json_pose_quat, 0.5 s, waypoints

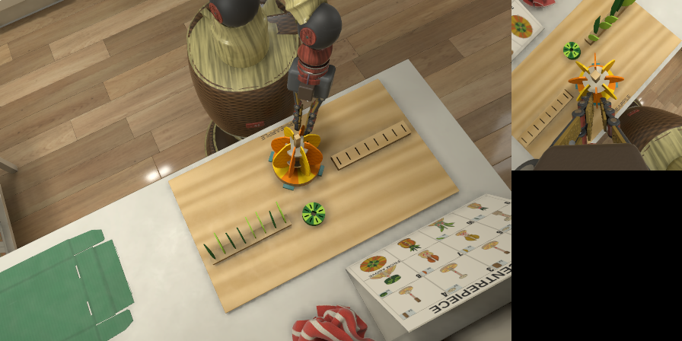R 360 125 157, 24 -12 -96, -43 -90 0, 13. Camera 780 29 1028, -34 -4 -94, 12 99 -8
{"arm": {"position": [0.360, 0.125, 0.157], "rotation": [0.032, 0.966, -0.220, 0.132], "gripper": 0.013}}

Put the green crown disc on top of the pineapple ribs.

{"arm": {"position": [0.362, 0.126, 0.202], "rotation": [0.030, 0.966, -0.220, 0.131]}}
